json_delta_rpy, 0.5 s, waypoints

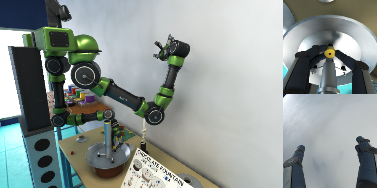R 566 -245 825, 62 73 29, 33 -58 75, 126, tips 0 -75 146, 12 74 147, -12 74 147. L 316 -62 131, -13 -3 -99, 28 -96 0, 16, tips 0 19 143, 12 -15 146, -12 -14 145. Base. Camera -207 -907 810, 65 71 -28, 74 -67 2

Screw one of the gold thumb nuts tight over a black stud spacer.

{"right": {"position": {"x": -0.6, "y": 0.1, "z": 0.3}, "index": {"index_x": 0.0, "index_y": -0.1, "index_z": 0.0}, "middle": {"middle_x": 0.0, "middle_y": -0.1, "middle_z": 0.0}}, "left": {"position": {"x": -1.2, "y": -0.7, "z": 1.4}, "rotation": {"roll": 0.0, "pitch": 0.3, "yaw": -47.3}, "grip": 0.00, "thumb": {"thumb_x": 0.0, "thumb_y": -28.9, "thumb_z": -13.9}, "index": {"index_x": 0.0, "index_y": 29.3, "index_z": -15.0}, "middle": {"middle_x": 0.0, "middle_y": 20.0, "middle_z": -8.8}}, "base": {"forward": -0.1, "left": 0.2, "turn_left": 0.0}}
